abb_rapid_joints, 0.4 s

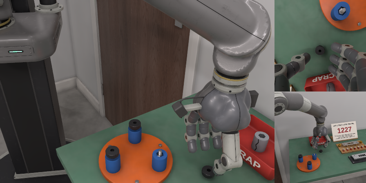R joints -32 59 37 70 -57 74 -134, 477 540 868, 0 -1 -100, -100 -9 0, 46, tips 0 -36 175, 30 33 178, 0 33 178, -30 33 178. Torso joints 744. Base. Camera 881 323 1315, -82 11 -56, 13 99 1
MoveAbsJ [-31.8,59.3,37.5,69.9,-56.9,73.9,-133.7], vmax, fine, tool0;
g_MoveTo 45.6;
Set_thumb [0.0,-35.6,175.4];
Set_index [30.3,33.0,177.9];
Set_middle [0.0,33.3,177.9];
Set_ring [-30.3,32.9,177.7];
Set_torso [743.6];
Set_base [0.0,0.0,0.0];

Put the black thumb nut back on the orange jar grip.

MoveAbsJ [-31.4,59.2,37.7,70.6,-56.7,73.0,-133.3], vmax, fine, tool0;
g_MoveTo 42.8;
Set_thumb [0.0,-33.6,175.4];
Set_index [30.3,31.0,177.9];
Set_middle [0.0,31.3,177.9];
Set_ring [-30.3,30.9,177.7];
